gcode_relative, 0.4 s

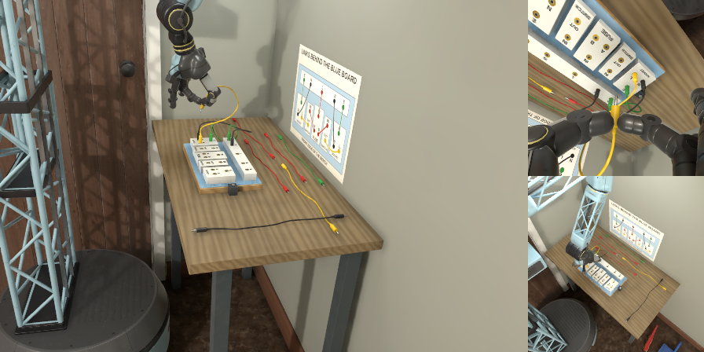R 417 -25 197, 30 20 -93, -69 72 -7, 3, tips 0 -15 159, 30 98 175, 0 11 160, -30 108 170. Camera 265 -1342 616, 24 86 -44, 97 -23 8

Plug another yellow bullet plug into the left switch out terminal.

G91 G1 X-1.0 Y-2.8 Z-48.7 A14.1 B-12.6 C7.1 S0.0
